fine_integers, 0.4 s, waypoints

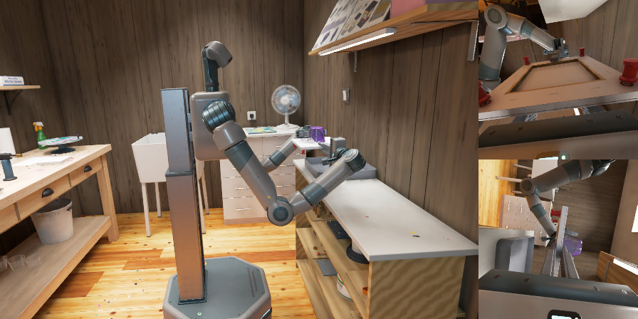R 536 -88 1001, -12 99 2, 0 -2 100, 12. L 539 -5 1049, -3 -98 19, 100 -3 0, 74. Base. Camera 63 -1391 1303, 7 97 -25, 100 -8 -5
53638,-8774,100058,1316,-21427,-21771,1217,53874,-520,104923,10832,10528,-13131,7385,0,0,0

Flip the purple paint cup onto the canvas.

53646,-8741,100101,1284,-21305,-21872,839,53891,-500,104909,10832,10545,-13153,7201,-30,-33,0
